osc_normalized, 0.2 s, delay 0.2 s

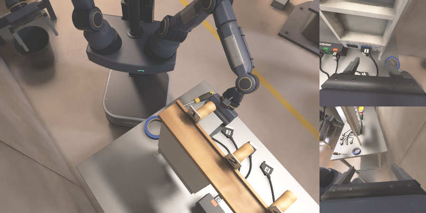R 322 -286 1175, 56 56 -62, 67 -74 -7, 110. L 536 353 1066, 51 -51 -70, -70 -71 1, 78. Base. Camera 893 185 1989, -41 0 -91, -12 99 5

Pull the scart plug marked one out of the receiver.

[0.003, 0.001, -0.001, 0.000, 0.000, 0.000, -1.00, 0.113, -0.044, -0.120, 0.008, -0.003, -0.020, -0.42, 0.000, 0.000, 0.000]
